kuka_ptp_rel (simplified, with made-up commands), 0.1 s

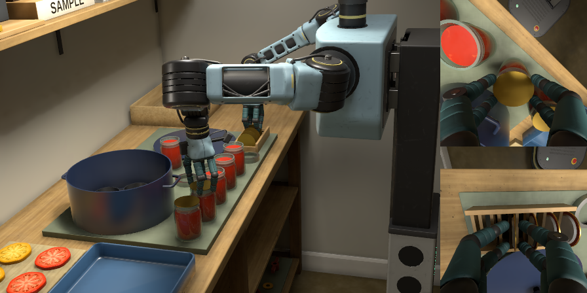R joints 92 72 -120 80 -77 62 91, 454 -464 69, 0 10 -99, -5 99 10, 12, tips 19 -14 131, 19 15 131, -19 14 131, -19 -14 131. L joints 99 32 -117 109 90 -66 28, 416 99 120, 0 0 -100, -68 74 0, 49, tips 19 33 131, 19 -33 131, -19 -33 131, -19 33 131. Torso joints 800. Base. Camera -155 1386 777, 34 -86 -37, -94 -35 -6

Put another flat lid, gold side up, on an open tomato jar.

R: GRIP(7.0)
R: SET_thumb({thumb_x 0.0, thumb_y 3.7, thumb_z 1.0})
R: SET_index({index_x 0.0, index_y -6.1, index_z 0.0})
R: SET_middle({middle_x 0.0, middle_y -5.1, middle_z 0.0})
R: SET_ring({ring_x 0.0, ring_y 4.0, ring_z 1.1})
L: GRIP(34.3)
L: SET_middle({middle_x 0.0, middle_y -1.7, middle_z 0.5})
L: SET_ring({ring_x 0.0, ring_y 1.5, ring_z 0.5})
